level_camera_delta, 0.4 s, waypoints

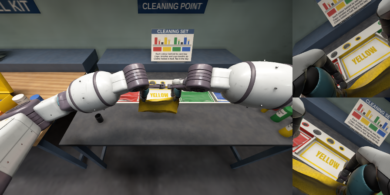R 169 443 426, 0 100 0, 0 0 100, 0, tips 23 53 150, 30 71 154, 6 69 152. L -14 444 425, 0 100 -1, 0 -1 -100, 0, tips 23 -51 151, 31 -69 154, 6 -68 153. Base. Head 0 46. Camera 634, 0 72 70, 100 0 0

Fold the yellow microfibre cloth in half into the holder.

R501500500500500500501t501511496i500489496m500498499 L501500500500500500500t501485494i499513495m500503498 B500513500 E500500
